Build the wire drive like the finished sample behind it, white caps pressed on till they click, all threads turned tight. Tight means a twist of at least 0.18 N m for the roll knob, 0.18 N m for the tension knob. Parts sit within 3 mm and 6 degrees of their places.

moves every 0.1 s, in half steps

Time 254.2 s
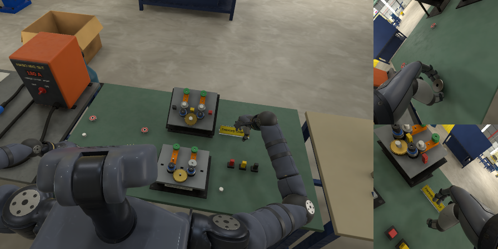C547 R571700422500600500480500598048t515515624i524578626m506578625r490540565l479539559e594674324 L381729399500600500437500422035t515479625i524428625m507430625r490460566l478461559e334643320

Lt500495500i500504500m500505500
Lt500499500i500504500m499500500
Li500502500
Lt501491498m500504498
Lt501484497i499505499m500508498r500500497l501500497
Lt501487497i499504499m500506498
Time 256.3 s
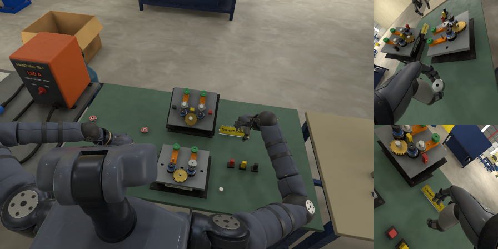C547 R571700422500600500480500598048t515515624i524578626m506578625r490540565l479539559e594673324 L446711396499600500409500459029t515476624i524432625m506433625r490458556l478458551e351638358

L608480494500522498500e576482579
L608480494500522500500
L610478494500522500500
L608480492500524498500
L606480492502524498500e592490552
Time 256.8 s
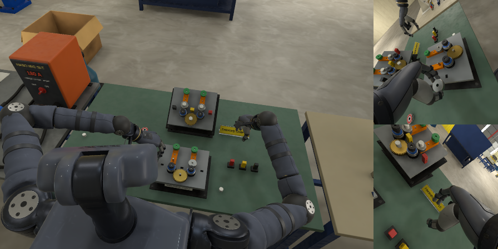C547 R571700422500600500480500598048t515515624i524578626m506578625r490540565l479539559e594673324 L473706394500600500403500477029t515476624i524431625m506433625r490458556l478458551e374634378

L598482493502520500500e591492544
L586486494500516500500e577498533
L564496495500510498500e562500522
L542508497e541504513
L522510498
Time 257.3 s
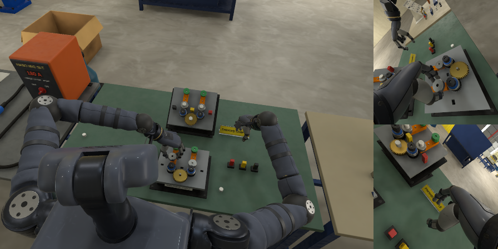C547 R571700422500600500480500598048t515515624i524578626m506578625r490540565l479539559e594674324 L494705393500600500401500489029t515476624i524431625m506433625r490458556l478458551e393633386

L506506500
hold
hold
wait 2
L500500502
L500502502
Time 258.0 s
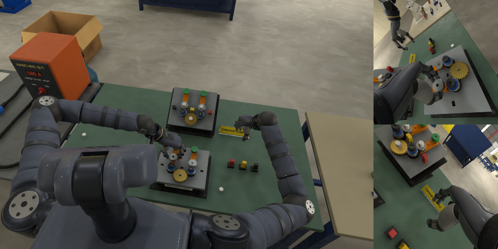C547 R571700422500600500480500598048t515515624i524578626m506578625r490540565l479539559e594674324 L494705393500600500401500489029t515476624i524431625m506433625r490458556l478458551e394634386

L500504502
L500506500
L500508500
L500508498
L500512500
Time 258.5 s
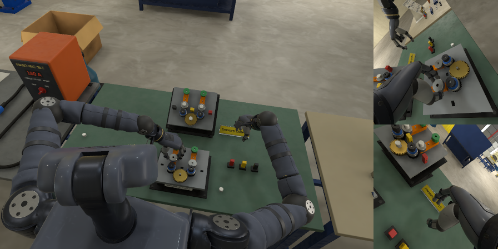C547 R571700422500600500480500598048t515515624i524578626m506578625r490540565l479539559e594674324 L494707393500600500401500489029t515476624i524431625m506433625r490458556l478458551e394635386

L500514500
L500516500
L500516500
L500512500
L500506500
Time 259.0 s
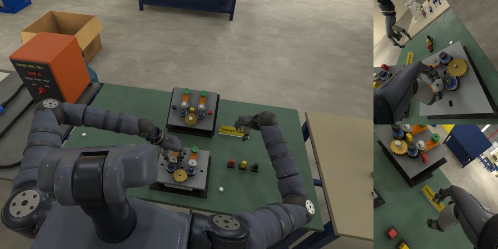C547 R571700422500600500480500598048t515515624i524578626m506578625r490540565l479539559e594674324 L494711393500600500401500489029t515476624i524432625m506433625r490458556l478458551e394638386

L500504500
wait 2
Lt501486497i499506499m500507498r500499500
Lt500495499i500502499m500502499
Lt500501500i500499500m500499500r500501500
Lt500502500i500498500m500498500r500501500
Lt500503500i500497500m500497500
Lt500504500i500496500m500496500
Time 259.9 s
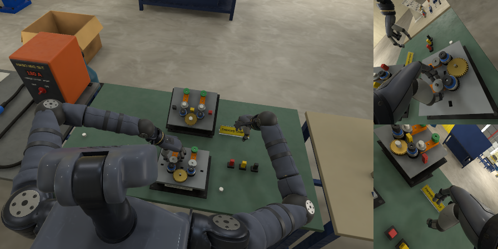C547 R571700422500600500480500598048t515515624i524578626m506578625r490540565l479539559e594674324 L494711393500600500401500489034t515479624i525429625m506430625r490458556l478458551e394638386

Lt500507500i500493500m500492500r500500503l501502502
Lt500505500i499494500m500493500r500501504l500501503
Lr500501507l500502506
hold
L500496500r500500504l500500502
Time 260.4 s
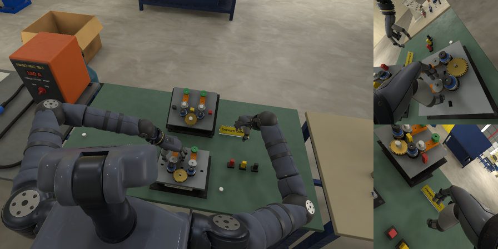C547 R571700422500600500480500598048t515515624i524578626m506578625r490540565l479539559e594674324 L494712393500600500401500489048t515485624i524422625m506422625r490459563l478461557e394638386

L500482500r500500502l501500502
L498468498r500500502
L498456498
L500454498l500500501
L500470500
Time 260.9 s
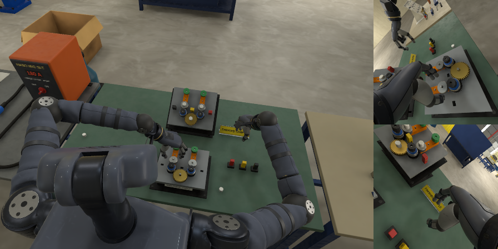C547 R571699422500600500480500598048t515515624i524578626m506578625r490540565l479539559e594674324 L494703393500600500401500489048t515485624i524422625m506422625r490459566l479461559e393634386

hold
L500500500
hold
hold
Lt500503500i500496501m500504498
Lt500511501i497487502m499520488
